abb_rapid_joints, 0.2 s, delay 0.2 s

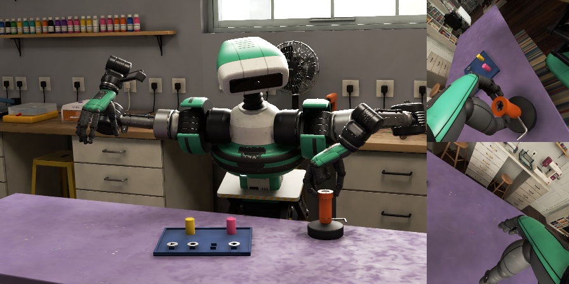R joints 130 87 -72 119 84 -101 45, 445 -366 1060, 0 0 -100, 96 -29 0, 96, tips 15 -12 123, 21 106 124, 4 106 125, -13 107 122, -28 104 102. L joints 136 69 -109 93 133 -82 -65, 505 291 938, 0 0 -100, -5 100 0, 37, tips 17 -20 125, 25 -72 126, 6 -73 126, -10 -43 56, -22 -41 51. Torso joints 127. Base. Camera 2160 485 1401, -94 -28 -19, -28 96 -3
T_ROB_R: MoveAbsJ [130.1,86.9,-72.1,119.2,84.2,-100.5,45.2], vmax, fine, tool0;
T_ROB_R: g_MoveTo 96.0;
T_ROB_R: Set_thumb [15.0,-12.0,123.1];
T_ROB_R: Set_index [21.1,105.6,124.2];
T_ROB_R: Set_middle [4.0,106.3,125.3];
T_ROB_R: Set_ring [-12.5,106.7,121.6];
T_ROB_R: Set_little [-28.1,104.4,102.2];
T_ROB_L: MoveAbsJ [135.9,69.0,-109.1,92.8,133.4,-82.0,-64.5], vmax, fine, tool0;
T_ROB_L: g_MoveTo 37.2;
T_ROB_L: Set_thumb [17.3,-20.5,124.6];
T_ROB_L: Set_index [24.7,-72.1,125.7];
T_ROB_L: Set_middle [6.4,-73.3,125.8];
T_ROB_L: Set_ring [-9.8,-42.9,55.8];
T_ROB_L: Set_little [-21.7,-41.3,51.0];
Set_torso [126.7];
Set_base [0.0,0.0,0.0];

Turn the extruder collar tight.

T_ROB_R: MoveAbsJ [130.3,86.8,-71.9,119.0,84.2,-100.8,45.1], vmax, fine, tool0;
T_ROB_L: MoveAbsJ [144.9,81.1,-112.5,113.8,106.4,-65.6,-8.6], vmax, fine, tool0;
T_ROB_L: g_MoveTo 50.0;
T_ROB_L: Set_thumb [15.8,-14.6,124.6];
T_ROB_L: Set_index [24.2,-80.2,125.8];
T_ROB_L: Set_middle [6.4,-79.3,125.8];
T_ROB_L: Set_ring [-9.7,-40.8,61.7];
T_ROB_L: Set_little [-21.3,-39.9,55.8];
Set_torso [125.5];
Set_base [-0.2,0.0,0.0];
